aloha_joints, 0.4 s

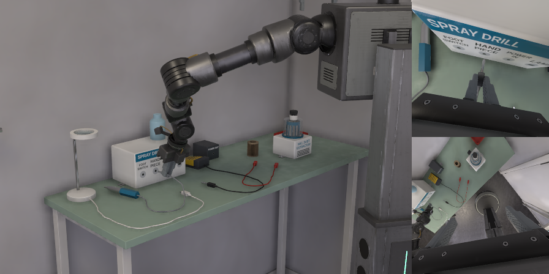R joints 156 -13 -133 81 -27 71 -159, 454 49 631, 0 0 -100, 0 -100 0, 110. L joints 5 73 -40 92 -32 -30 114, 400 618 61, 36 22 -91, 51 -86 0, 13. Torso joints 932. Camera -1563 910 758, 94 -21 -27, -22 -98 0
[0.087, 1.281, -0.702, 1.604, -0.553, -0.523, 1.996, 0.12, 2.730, -0.229, -2.323, 1.422, -0.480, 1.240, -2.767, 1.00, 0.932]

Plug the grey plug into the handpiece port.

[0.135, 1.255, -0.693, 1.536, -0.586, -0.501, 1.955, 0.00, 2.730, -0.228, -2.323, 1.423, -0.480, 1.240, -2.767, 1.00, 0.932]
